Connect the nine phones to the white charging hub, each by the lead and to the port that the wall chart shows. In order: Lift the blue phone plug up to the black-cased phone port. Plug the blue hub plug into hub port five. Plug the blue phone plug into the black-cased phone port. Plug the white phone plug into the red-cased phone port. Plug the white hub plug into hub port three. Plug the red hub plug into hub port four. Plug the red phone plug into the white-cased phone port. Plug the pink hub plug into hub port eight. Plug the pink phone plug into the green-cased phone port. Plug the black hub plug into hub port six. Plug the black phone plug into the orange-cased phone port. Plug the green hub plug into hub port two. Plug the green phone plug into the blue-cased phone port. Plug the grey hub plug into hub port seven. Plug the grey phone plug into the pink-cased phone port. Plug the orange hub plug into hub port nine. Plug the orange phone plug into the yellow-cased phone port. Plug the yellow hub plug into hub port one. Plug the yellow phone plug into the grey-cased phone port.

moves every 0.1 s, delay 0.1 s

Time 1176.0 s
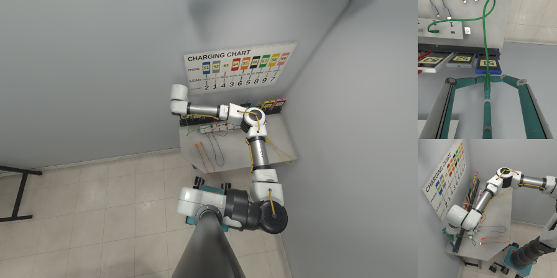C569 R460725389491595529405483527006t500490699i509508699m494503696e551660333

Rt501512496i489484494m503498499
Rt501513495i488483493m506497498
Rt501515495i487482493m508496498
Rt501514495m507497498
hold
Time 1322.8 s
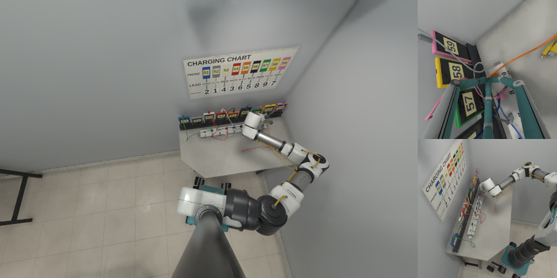C569 R597750383548578540440562449000t500497700i505505701m498505700e625688289

R496499501501507501500
R497498501501507501500
R496498501501507501500
R495498502501506501500
R495498502500505501500
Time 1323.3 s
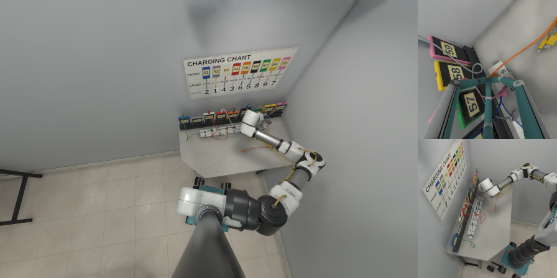C569 R596750383550579536434562457000t500497700i505505701m498505700e623689292

hold
R497499500
R498499500
hold
hold
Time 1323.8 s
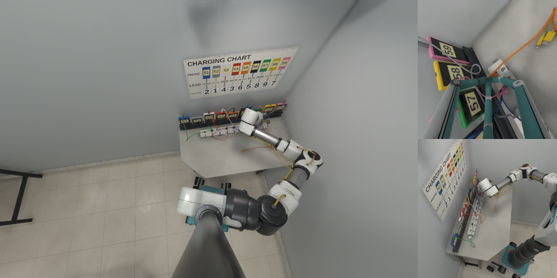C569 R595750384551579534432561459000t500497700i505505701m498505700e621690293

R500498500500501500500
R501498501501502500500
R502498502501503500500
R503499502501503500500
R503499502500503500500
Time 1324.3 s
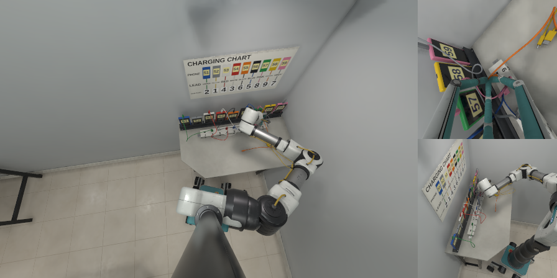C569 R596750384551579533431561461000t500497700i505505701m498505700e621690294

R504499502500503500500
R504499502500503500500
R504499502500503500500
R504499501
R504499500500502499500
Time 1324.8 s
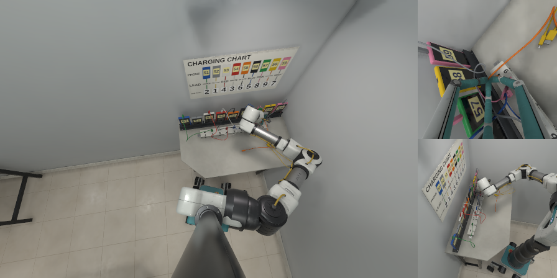C569 R598750385552579531430561464000t500497700i505505701m498505700e620690294

R504499499
R504498499500502500500
hold
hold
hold
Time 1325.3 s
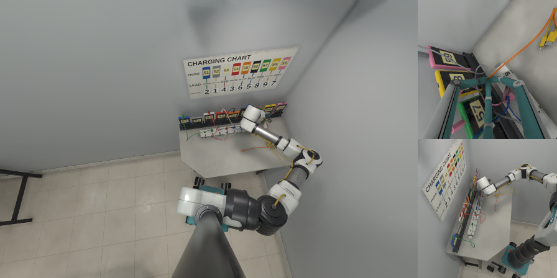C569 R600750385553579530429561465000t500497700i505505701m498505700e620690294

hold
hold
hold
R498499499
R497499498
R496500498
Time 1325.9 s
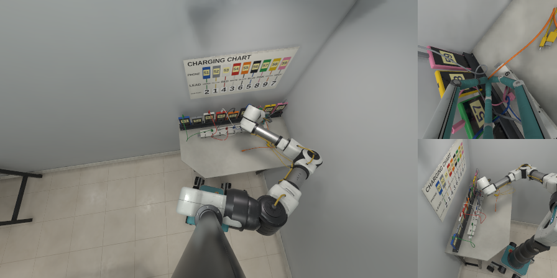C569 R600750385553579530429561465000t500497700i505505701m498505700e621689294

R496500497
hold
R497500497
R497499497
R496499497
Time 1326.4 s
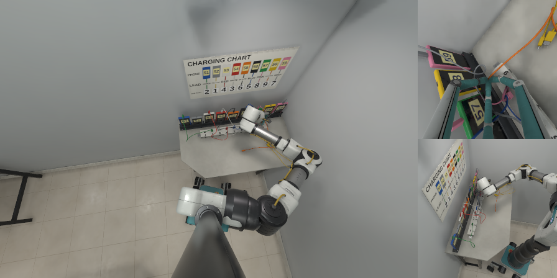C569 R599750385553579530429561465000t500497700i505505701m498505700e620690294

R496499498
R496500498
R496500498
R496500497
hold
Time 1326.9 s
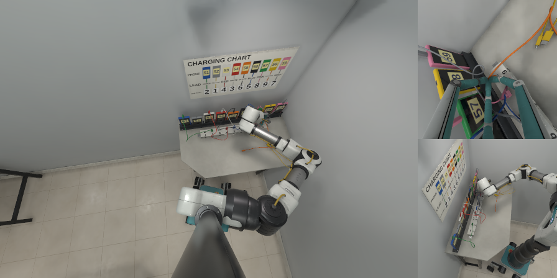C569 R598750384553579530429561465000t500497700i505505701m498504700e620690294

R497500498
hold
hold
hold
hold
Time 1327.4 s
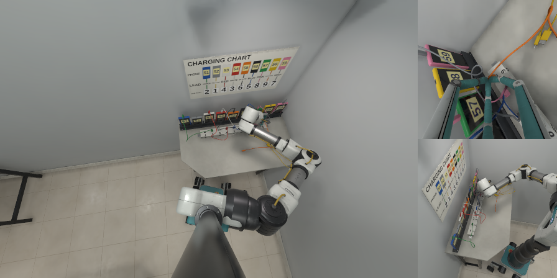C569 R598750384553579530429561465000t500497700i505505701m497504700e620690294

hold
hold
hold
hold
hold
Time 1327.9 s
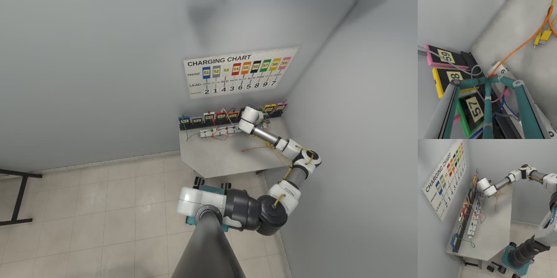C569 R598750384553579530429561465000t500497700i505505701m497504700e620690294

R499499499
R498498499
R497498499
R496498499
R496498499
R496498499
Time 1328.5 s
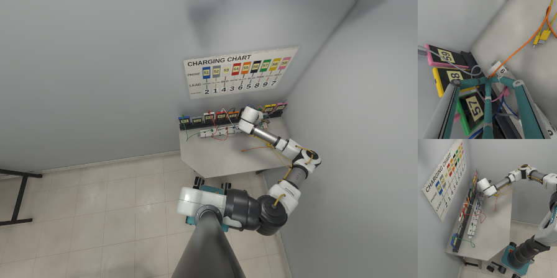C569 R597750383553579530429561465000t500497700i505505701m498504700e620690295

hold
hold
hold
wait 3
R500499499499500501500
R501499499498500503500
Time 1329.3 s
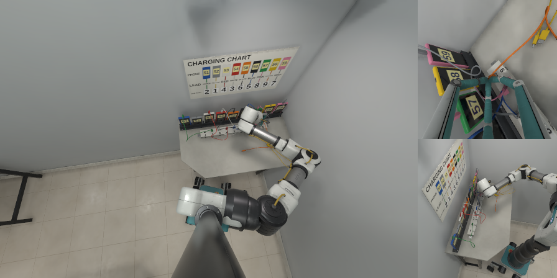C569 R596750383553579530429561465000t500497700i505505701m498504700e620690295

R502499499497500504500
R502499499497500504500
R502499499498501504500
R502499499498501505500
R502499499498501505500
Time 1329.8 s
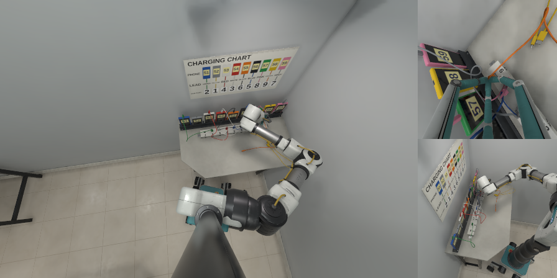C569 R597750383549583527425556463000t500497700i505505700m498504700e621689294

R502499499498501505500
R501499499498501505500
R502499499498501505500
R502500499497500505500
R503500499497500505500
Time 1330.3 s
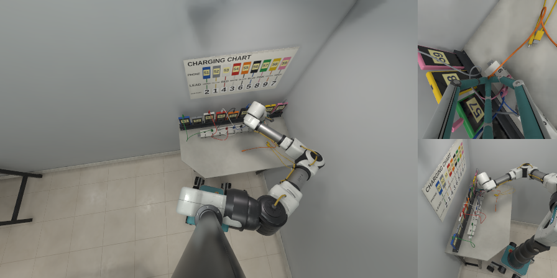C569 R598750383542587524421548463000t500497700i505505700m498504700e622688293

R502500499497500505500
R502500499497500505500
R502500498497500504500
R502500498498500503500
hold
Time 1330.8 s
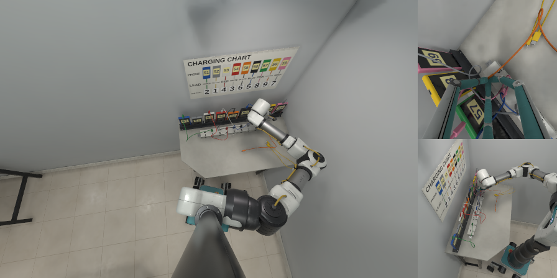C569 R599750382536591520418541461000t500497700i505505700m498504700e623687292

hold
hold
hold
hold
hold
hold
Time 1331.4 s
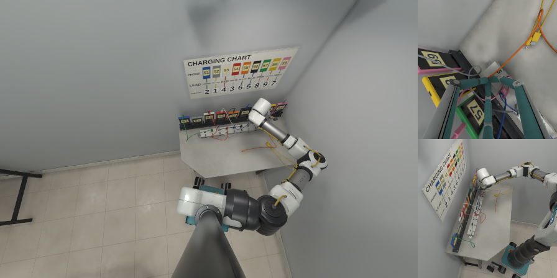C569 R599750382535592520417540461000t500497700i505505700m498504700e624687292

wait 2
R499501499500500499500
R500501499501500497500
R501501499503500495500
R501501499503500494500
R501500499503500494500
R500500500503500494500
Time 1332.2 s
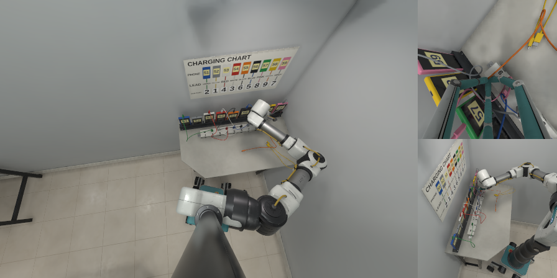C569 R600750383540589522420546462000t500497700i505504700m498504700e624688292

R500501500503500494500
R500501500503499494500
R501500500503499494500
R501500499503499494500
R501500500503500494500
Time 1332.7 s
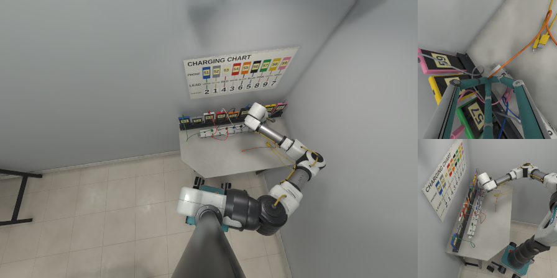C569 R601750383546585526424553463000t500497700i505504701m498504700e623689292

R501500500503500494500
R502500500503500494500
R502500500503499494500
hold
hold
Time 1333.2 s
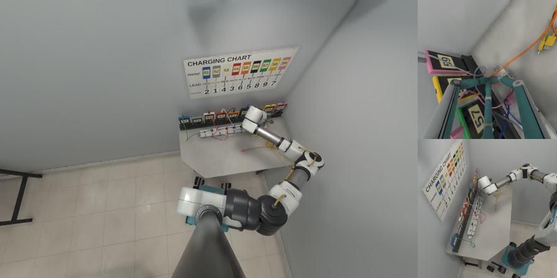C569 R603751383553579530429561465000t500497700i505505701m498504700e622690292

hold
hold
hold
R499499498
R500499497
R500499496
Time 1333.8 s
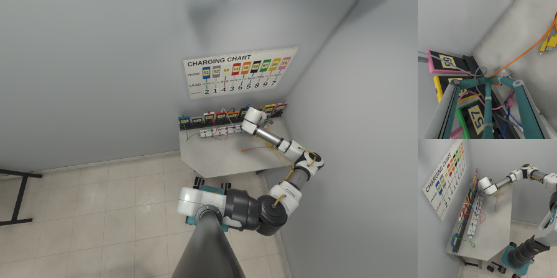C569 R603751383554578531430562465000t500497700i505505701m498504700e622690292

R500499496
R500498495
R499498495
R499499495
R499499496
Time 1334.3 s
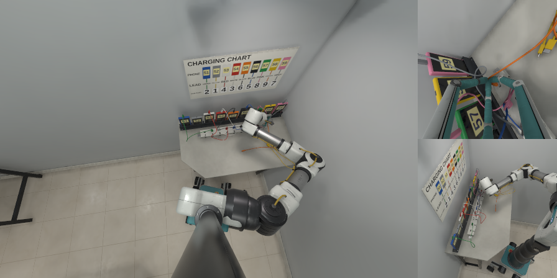C569 R603751382554578531430562465000t500497700i505505701m498504700e623690291

R499499496e503496499
R499499496
hold
hold
hold
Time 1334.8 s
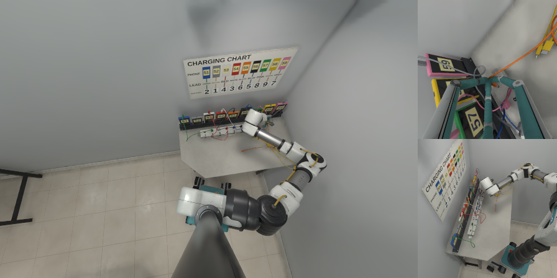C569 R603751381554578531430562466000t500497700i505505701m498504700e624689290

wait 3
R498499498500499500500
R497499498500498500500
R496499498499497500500
R496499498499497500500
R496499499
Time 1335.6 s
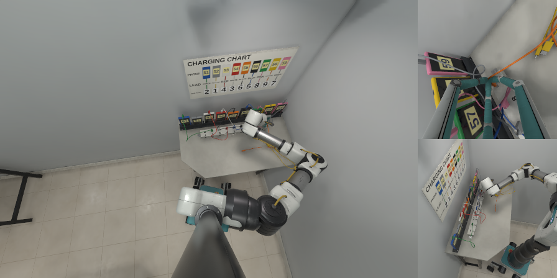C569 R603751380554578531431562463000t500497700i505505701m498504700e624689290

R496499499500498500500
R496500499
R496500499
R495500499
R495500500
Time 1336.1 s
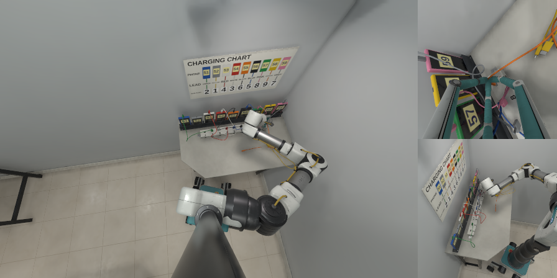C569 R602751380553578532431562462000t500497700i505504701m498504700e625689290

R495500500
R496500500499500501500
R496500500498500503500
R497500501498500504500
R497499501498500504500
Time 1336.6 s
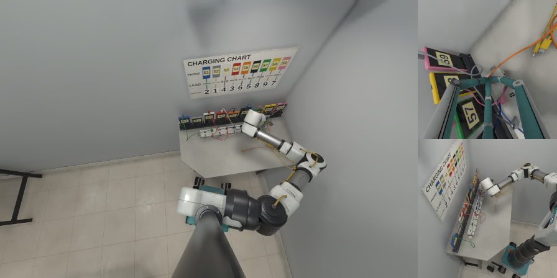C569 R600751381551580531430560461000t500497700i505504701m498504700e624689290

R498500500498500503500
R498499500
hold
hold
hold
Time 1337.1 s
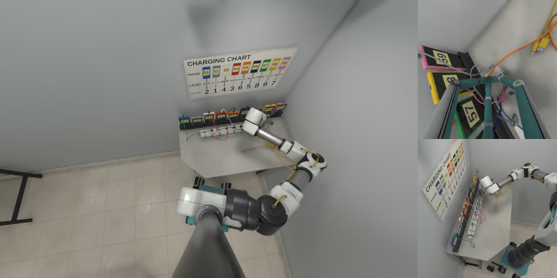C569 R600751381549582530428557460000t500497700i505505701m498504700e624688291

hold
R499499500499500502500
R499499501498500504500
R500498501497501506500
R500498501497501507500
R500497501496501507500
R500498501496501508500
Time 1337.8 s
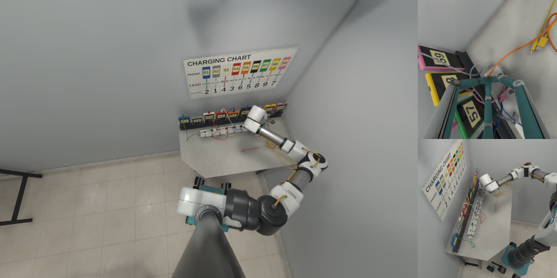C569 R600751381544585527425552459000t500497700i505505701m498504700e625687290

R500498501496501508500
R500498501496501508500
R501499501496501507500
R501499501495501507500
R501499501495501507500
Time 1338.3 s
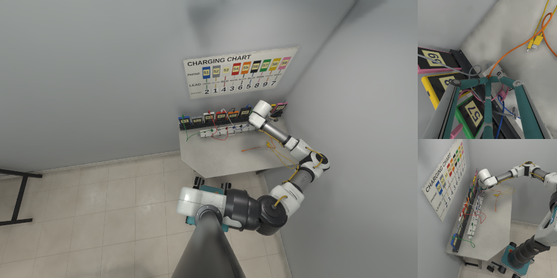C569 R600750381535591522419541457000t500497700i505505701m498504700e625686290

R501498501496501508500
R500498501496501508500
R501499501496500508500
R501499501496500507500
R501500501496500507500
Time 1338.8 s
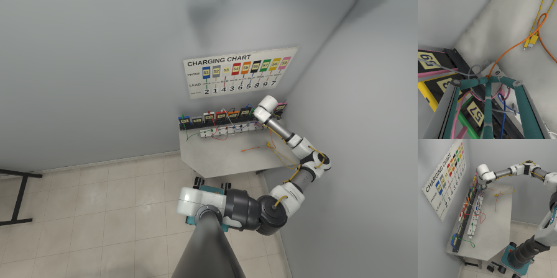C569 R600750382525596515415529456000t500497700i505505701m498504700e626684291

R501500500496501507500
R501500501496501507500
R500500501496501507500
R500500501497501506500
R499500500498500504500
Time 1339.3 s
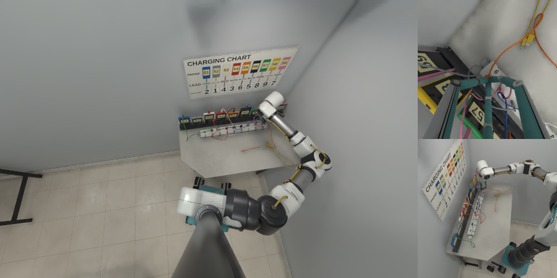C569 R600750382515598509412518456000t500497700i505505701m498504700e626683291

R499500499499500502500
R499500499
hold
hold
R498500499502500501500
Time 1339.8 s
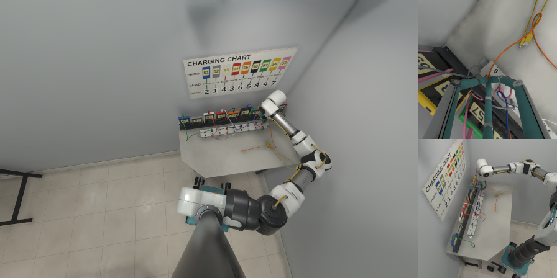C569 R600750382512599507412514456000t500497700i505505701m498504700e626683291

R498500500503500501500
R497500499505500501500
R498500499507499501500
R498500499508499501500
R498500499508499501500
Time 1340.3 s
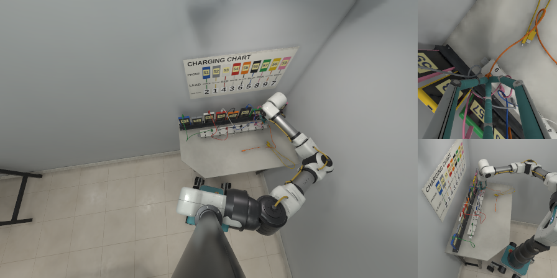C569 R600750382510598514412516456000t500497700i505505701m498504700e627683288

R497500500507500501500
R497500500506500501500
hold
R499500499
hold
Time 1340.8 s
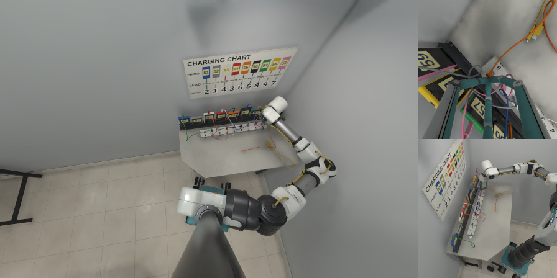C569 R599750383509597522412518457000t500497700i505505701m498504700e630684284

hold
hold
R498500498499500500500
R498500497497500499500
R497500497496500499500
R496499497496500499500
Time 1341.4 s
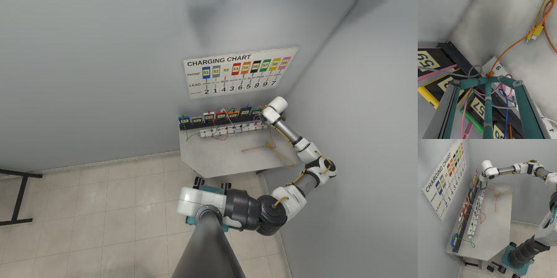C569 R599750383509597522412518457000t500497700i505505701m498504700e630684284

R496499496496501500500
R497499495496501500500
R498500495496501499500
R498500496496500499500
R498501496497500499500
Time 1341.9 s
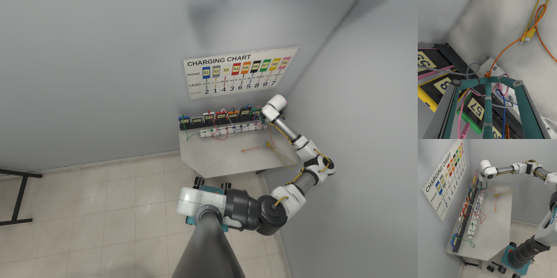C569 R598750381510598516411516457000t500497700i505505701m498504700e629684286

R499500496497500500500
hold
hold
hold
hold
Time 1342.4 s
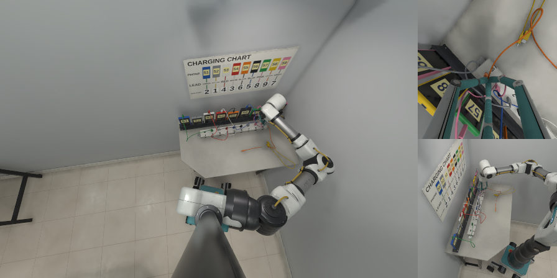C569 R598750380510599512411515456000t500497700i505505701m498504700e628684287

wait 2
R500501500
R500501501499500499500
R500502501
R500502501498500499500
R501502501498500500500
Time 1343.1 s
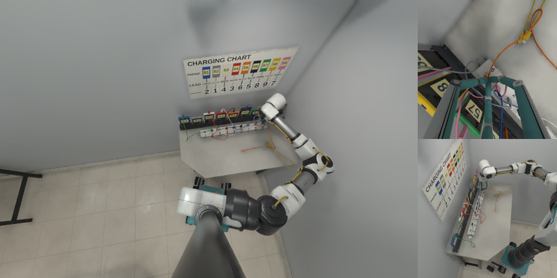C569 R598750380511599512412515456000t500497700i505505701m498504700e628684288

R501502502498500501500
R502502502498500501500
R501502502497500500500
R502502501
R500502500498500500500
